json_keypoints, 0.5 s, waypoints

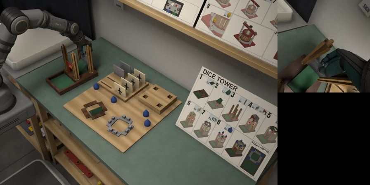R 559 33 115, -18 2 -98, 98 3 -18, 2, tips 13 32 104, 18 47 103, 3 46 101. Base. Camera -201 -1159 1119, 51 53 -68, 71 -70 0
{"arm": {"points": [580.7, 30.4, 233.0, 548.6, 32.4, 116.9, 570.0, 32.9, 113.0], "thumb": [13.0, 32.3, 103.8], "index": [17.7, 47.1, 103.1], "middle": [3.3, 46.1, 101.3]}, "base": [0.0, 0.0, 0.000]}

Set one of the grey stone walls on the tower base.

{"arm": {"points": [579.7, 30.5, 212.8, 548.8, 32.4, 96.4, 568.5, 33.0, 92.9], "thumb": [13.1, 36.2, 101.8], "index": [17.7, 45.0, 102.0], "middle": [3.3, 45.0, 100.2]}, "base": [0.0, 0.1, 0.000]}
